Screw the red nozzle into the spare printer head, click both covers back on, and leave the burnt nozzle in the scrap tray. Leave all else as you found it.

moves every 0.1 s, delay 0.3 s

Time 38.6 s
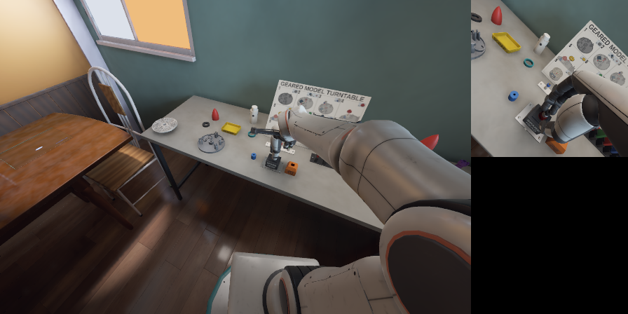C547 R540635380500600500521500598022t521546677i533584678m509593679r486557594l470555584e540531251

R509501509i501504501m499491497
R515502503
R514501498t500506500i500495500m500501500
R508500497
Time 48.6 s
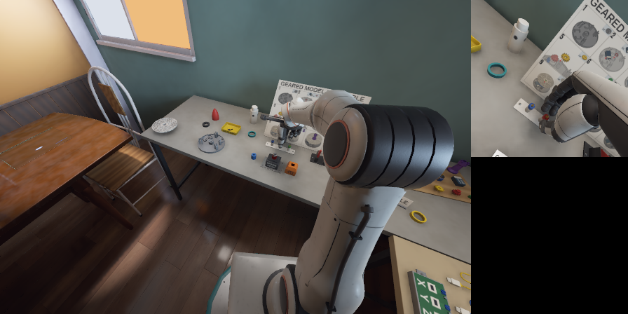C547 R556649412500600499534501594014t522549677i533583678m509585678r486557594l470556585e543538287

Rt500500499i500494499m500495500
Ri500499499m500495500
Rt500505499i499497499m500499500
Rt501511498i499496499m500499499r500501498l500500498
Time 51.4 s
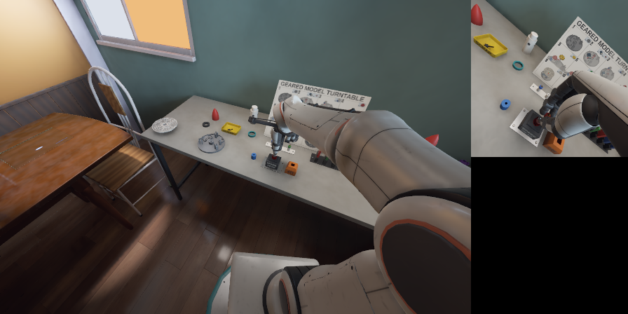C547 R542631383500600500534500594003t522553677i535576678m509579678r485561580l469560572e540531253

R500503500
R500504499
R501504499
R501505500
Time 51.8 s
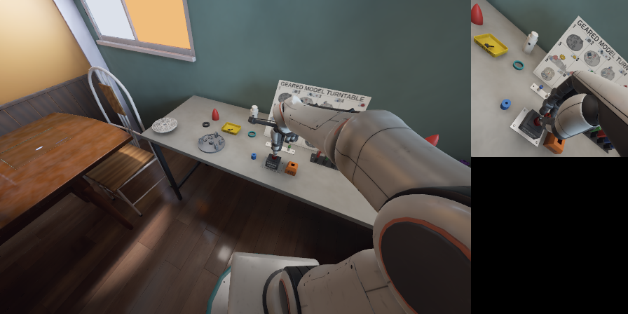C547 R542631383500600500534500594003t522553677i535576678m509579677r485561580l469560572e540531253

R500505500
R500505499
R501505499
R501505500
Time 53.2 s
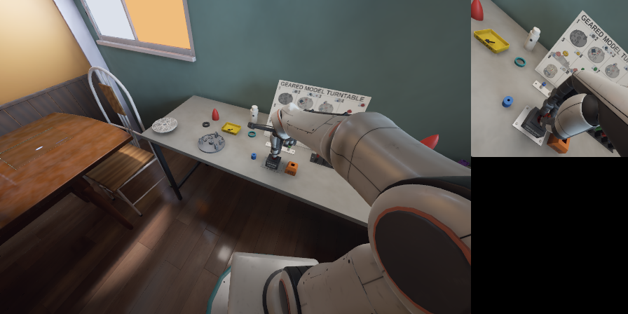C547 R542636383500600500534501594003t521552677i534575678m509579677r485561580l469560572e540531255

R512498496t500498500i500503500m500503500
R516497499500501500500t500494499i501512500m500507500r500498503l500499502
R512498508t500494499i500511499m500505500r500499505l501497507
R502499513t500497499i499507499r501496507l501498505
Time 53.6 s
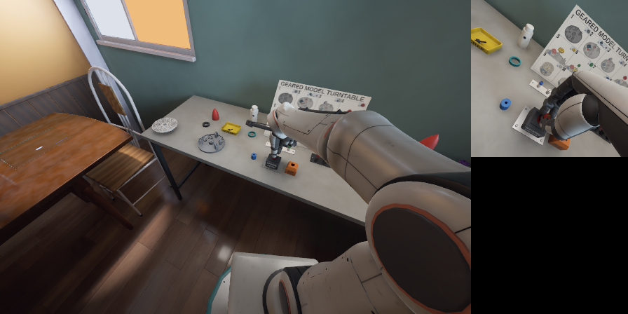C547 R543636383500600500543501590010t522549677i535579679m509581677r485561580l469560572e540531255

R492500507i499500500r500498508l501498508
R486499503t502505500r500499507
R487499508t506506500r500500506l501499505
R485499505t507508500
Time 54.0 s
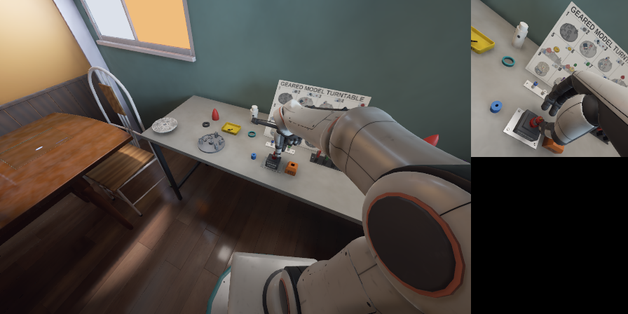C547 R547636385499600499543501590026t519541677i535590678m509587677r486559585l469557577e540531258

R479500489t508512499r500500502l501499502
R482500479t504510498
R496499486t500501500
R508500493t498498500
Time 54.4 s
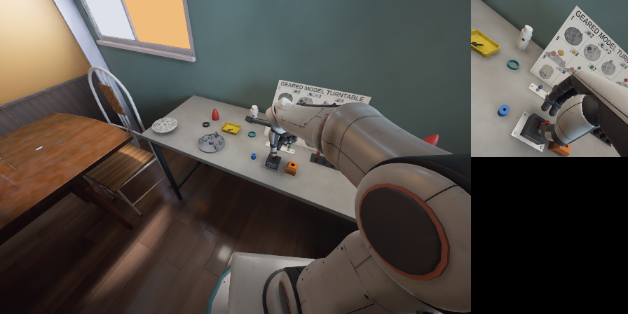C547 R540635386500600499543501590021t522545677i534587678m509587677r486557593l470556584e540531258

R512501491t498496500m499493498
R513501489m499492498
R513501491t499499500m499490497
R513500494m500491497
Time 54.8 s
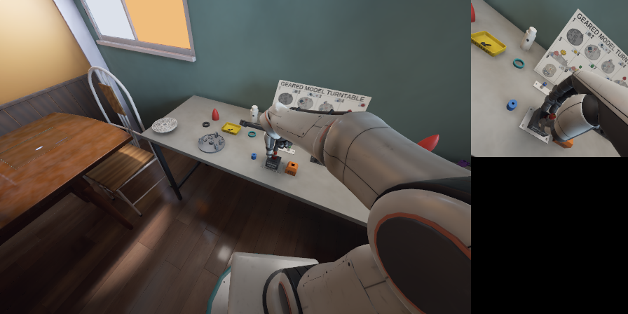C547 R539635381500600500543500590021t522548677i534587678m510593679r486557594l470555585e541531254

R512501491i498495499m500497499
R511501498i498492498m500502501
R510501517i498489497m500503501
R504500527i498490497m500503501
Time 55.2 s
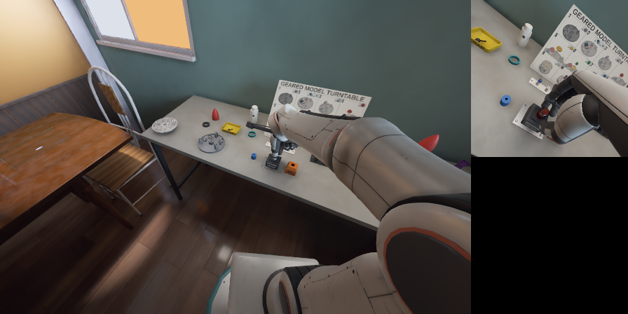C547 R544635379499600500543500590022t521546677i535594680m509584677r486557594l470555585e541531251

R495500517i500499499
R488499506i500502501
R488499508t506504499i501503501
R486499505t508506499i500502501
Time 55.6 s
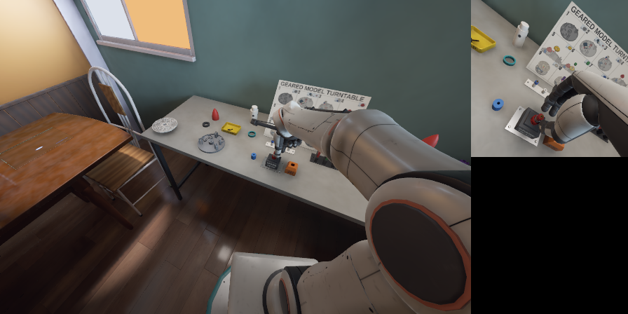C547 R546636385499600499543501590022t518542677i533584677m509587678r486557594l470555585e540531259

R479500489t509511498i500501500
R481500479t505510499
R496499486t500501500
R509500493t497498500
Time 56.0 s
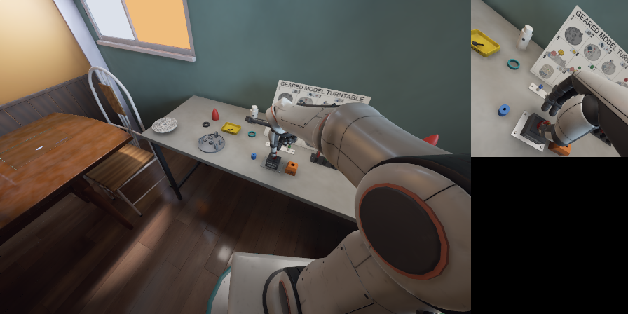C547 R541636387500600499543501590025t520541677i534586678m509587678r486557594l470555585e540532260

R513501491t497497500m500493497
R513500489m499491497
R513500491m499490496
R514500494m499490497
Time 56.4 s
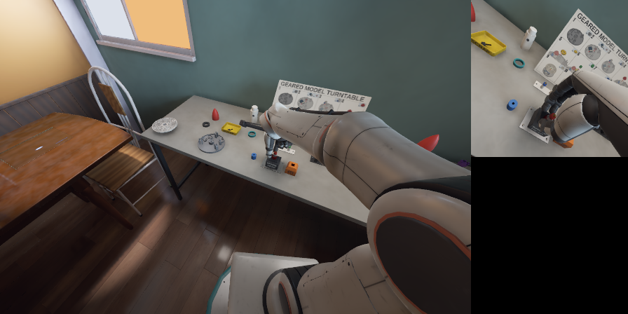C547 R538636382500600500543500590021t523548676i533587678m509593680r486557594l470555585e540531255

R513501491i499495499
R511501498i498492499m500502501
R509501518i498490498
R504501527i498491498m501504502
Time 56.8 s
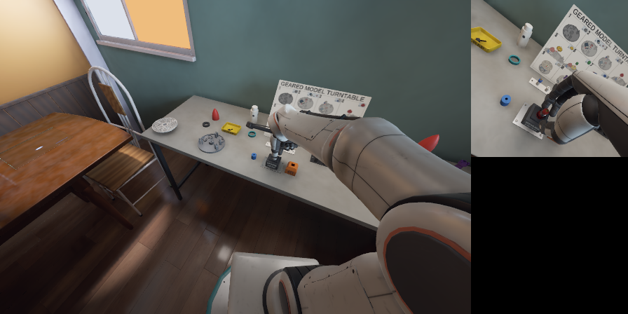C547 R543635379499600500543500590021t522546676i535593679m508584676r486557594l470555585e541531252

R495500516i500499500
R489498506t501502500i501502500m500501500
R488499508t506505500
R485499505t507507500
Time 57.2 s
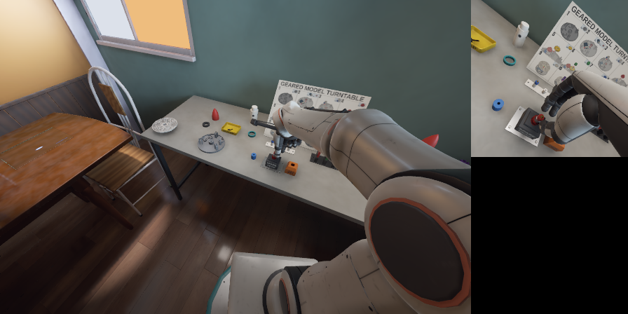C547 R546636385499600499543502590022t518542677i533584678m509587678r486557594l470555585e540531259

R479499489t509511499
R482499479t504509498
R497499486t500501499
R509501493t498498500m500496499
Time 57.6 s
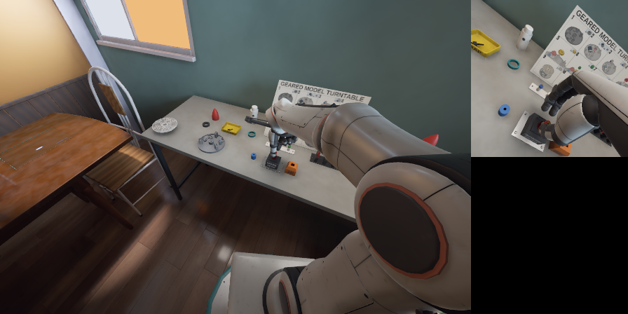C547 R541636387500600499543501590024t520541678i534587678m509587678r486557594l470555585e540532260

R512501491m500493498
R513501488m500492498
R514501491t499499500m499490497
R514500494m499490496
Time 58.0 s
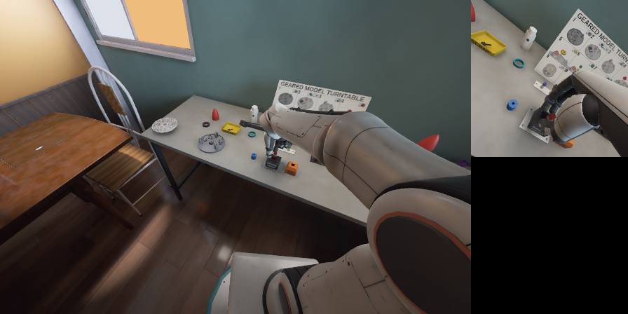C547 R539636381500600500543500590021t523547676i534587678m509593680r486557594l470555585e540531254

R513501491i498496499
R511501498i497493498m500501500
R510501518i497490498m500504502
R504500527i498491498
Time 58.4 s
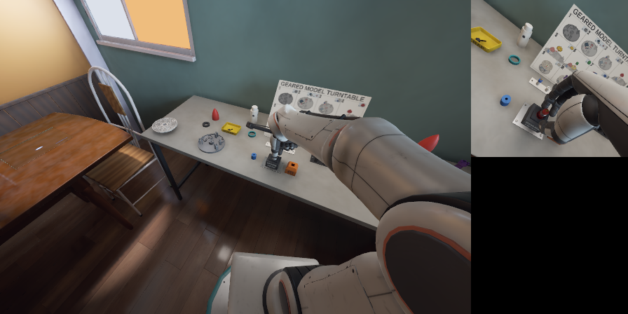C547 R543636379499600500543500590021t522546676i536593679m509584677r486557594l470555585e541531252

R495500516i500498500
R488499506i501502501
R488499508t506505500
R486499505t508507500
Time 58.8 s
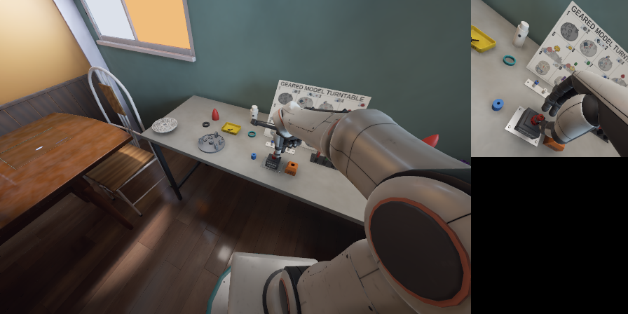C547 R546636385499600499543502590022t518542677i533584677m509587678r486557594l470555585e540531259

R480500489t508511499
R482500479t504509498
R496499486t499501500
R508500492t498498500
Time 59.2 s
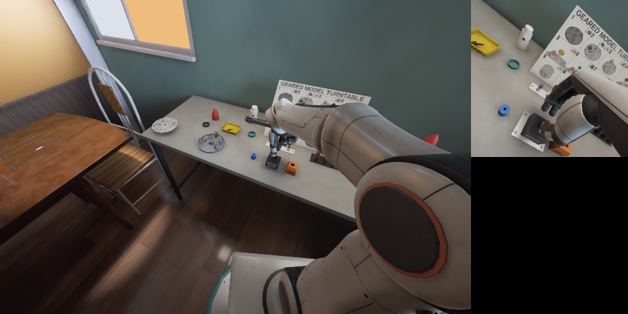C547 R540636386500600499543501590021t522544677i534587678m509587678r486557594l470555585e540531259

R512501491m500493498
R514500489m500491497
R514500492t499499500m500489496
R514500494m499490496
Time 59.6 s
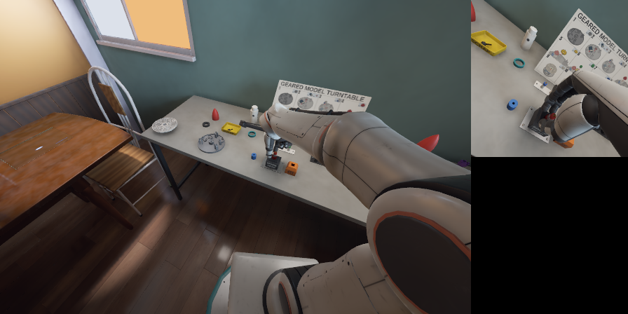C547 R538636381500600500543500590022t522547677i534587678m509594680r486557594l470555585e540531254

R512501491
R510501494i498493498m500502501
R508501505i498490497m500504502
R505500512i498489497
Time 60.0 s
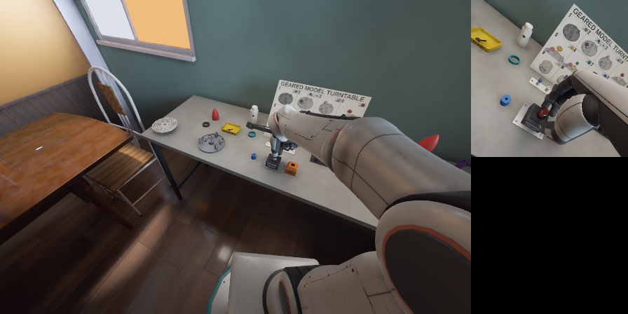C547 R543636379499600500543500590021t521546677i535593680m509584676r486557594l470555585e541531252

R502500509i499493498
R501499502i500500501
R501499499i501503501
hold
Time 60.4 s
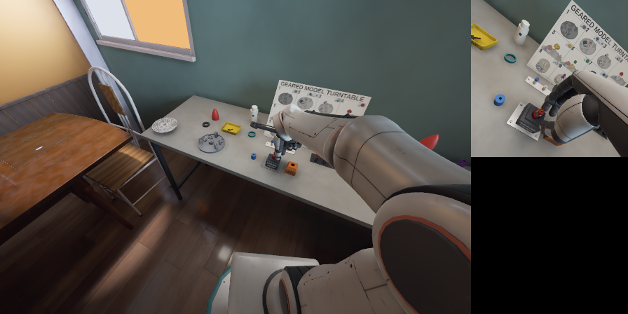C547 R546636381499600499543501590018t521546677i533584677m509586678r486557594l470555585e540531255

R501499503
R503500511i500501500
R500500514
R492499507
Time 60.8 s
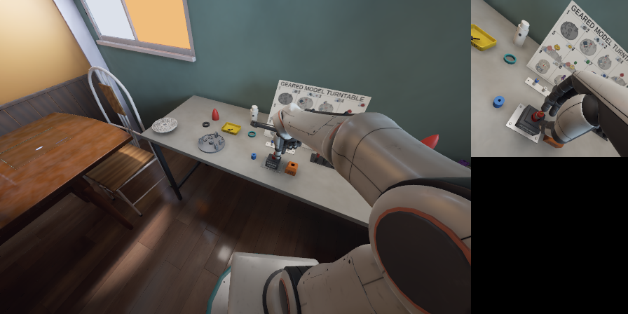C547 R546636382500600499543501590019t521546677i534586678m509587678r486557594l470555585e540531255

R487499503
R487499508t507504500
R485498505t510505500
R478498489t512510499
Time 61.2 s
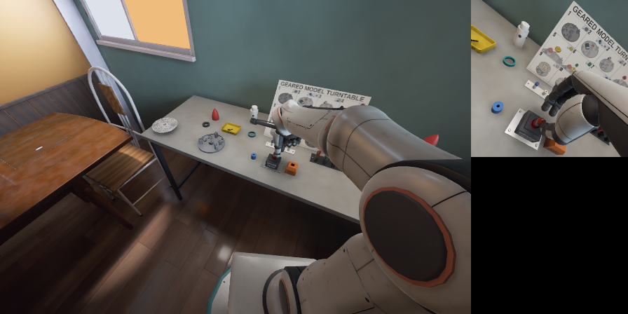C547 R545636385500600499543501590023t516543677i534587678m509587678r486557594l470555585e540531259

R480499480t509511498
R496499486t501502499
R508500493t497498500m500496498
R512501491m500493497
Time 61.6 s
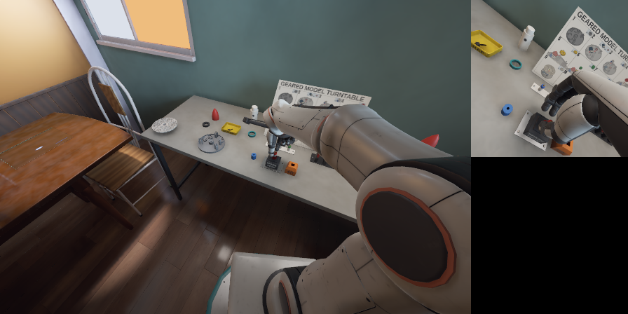C547 R537636383500600499543501590019t524547677i534587678m509588678r486557594l470555585e540531256

R513501489m500491497
R514500491m499489496
R514500493m499490496
R514500491m500493497
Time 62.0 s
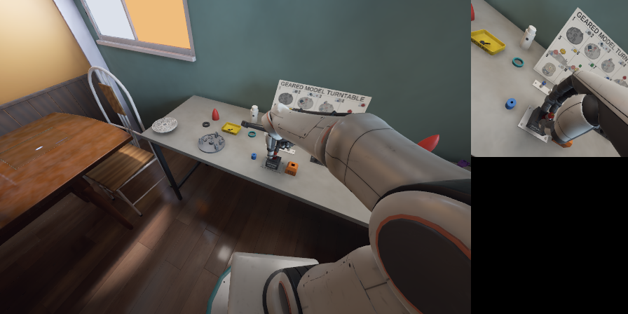C547 R540636380500600500543500590023t522546676i534587678m509594680r486557594l470555585e540531253

R511501493i497493499m500501501
R508501504i497489498m500504502
R501500512i498489497
R491499513i499493498
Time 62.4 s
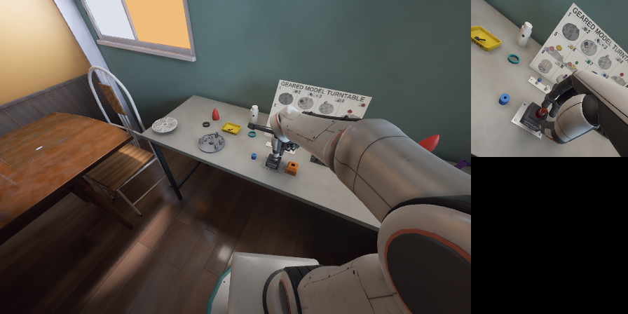C547 R545636378499600500543500590021t522546676i535595680m509583676r486557594l470555585e541531251

R486499510t500504500i500499500m500496500
R491500504i501502501
R497499501t500504500i501503501m500496500
Rt499504500m500496500
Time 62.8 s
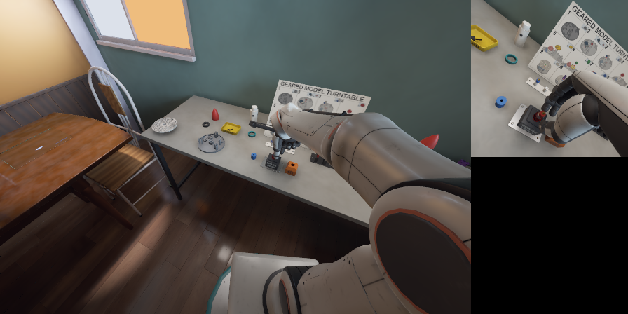C547 R543636383499600499543501590018t522546676i533583677m509587678r486557594l470555585e540531256

R500499500t500504500m500496500
Rt500499500i500501500m500496500
Rt501505498i500497499m500499499r500500499l500500499
Rt501512496i499494498m500496497r500500496l500501497
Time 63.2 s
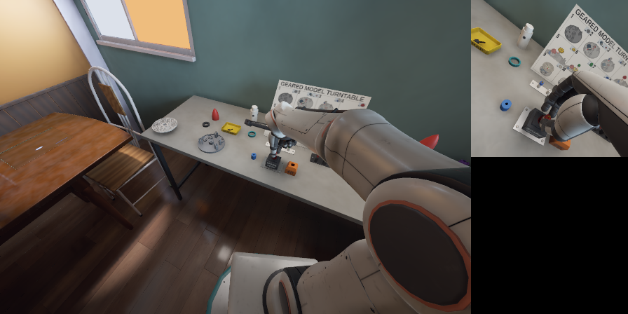C547 R541636383500600499543501590013t522550677i534586678m509582678r486557594l470555585e540531257

Rt501514496i499493498l501501496
Rm500495498r500500496l501501496
Rt501513496m500494498r500500496l501501496
R501499501500505500500t502520493i499496499m499490496r500500496
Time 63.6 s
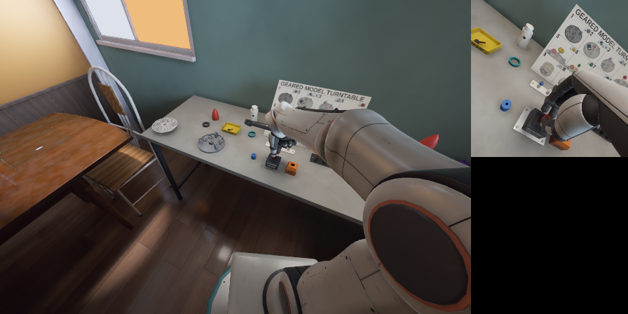C547 R541636383500600499543501590009t522551676i533582677m509580677r486557591l470556583e540531257

R501499501501517500500t502525491i499494498m499488494r500501496l501501497
R501499502501526500500i499494498m499487494r500501496l500501497
R502499502500528500500t502525491r500501496l500501497
R502499502500528499500r499501496l500501497
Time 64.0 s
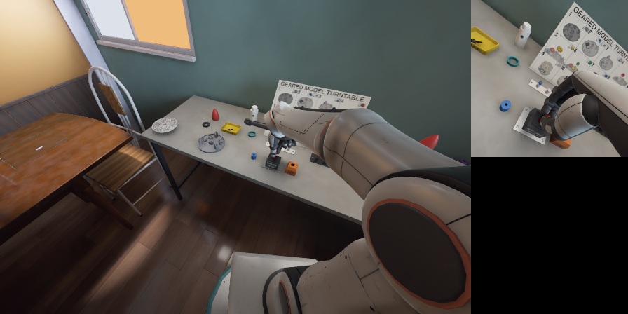C547 R541636383499600499549501587005t522553676i532577675m509581678r486557586l470557578e540531257

R502499502500529499500l500501497
R503499502499529500500t504525491m499486494r499502498
R503499502499529500500
R503499501500523499500
